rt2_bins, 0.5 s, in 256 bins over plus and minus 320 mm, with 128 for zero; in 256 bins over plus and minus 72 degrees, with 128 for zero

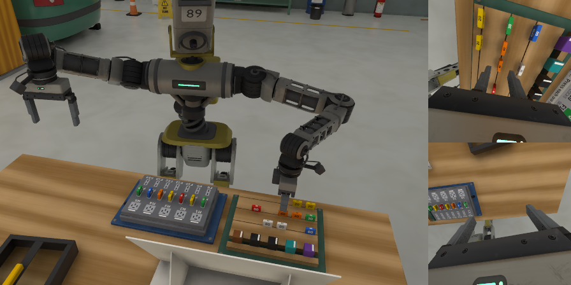R 400 -330 315, 0 0 -100, 0 -100 0, 110. L 389 340 72, 0 0 -100, 99 -12 0, 37. Base. Camera 1177 208 790, -83 -9 -55, -12 99 1

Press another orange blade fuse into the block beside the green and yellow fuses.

0 128 128 128 128 128 128 0 128 129 123 128 128 129 169 128 128 128
